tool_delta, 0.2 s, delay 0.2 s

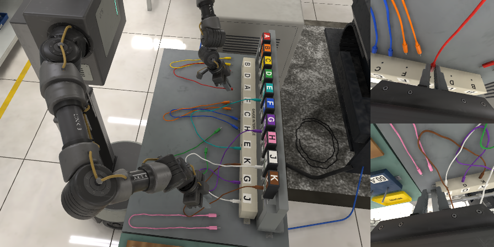R 81 1040 438, 49 87 -6, 11 0 99, 22. L 207 1114 1030, 49 87 -6, 13 0 99, 11. Base. Camera 1178, 0 81 59, 100 -1 0

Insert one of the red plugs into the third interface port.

R500499500500500500500 L489501527500499499489 B500500500
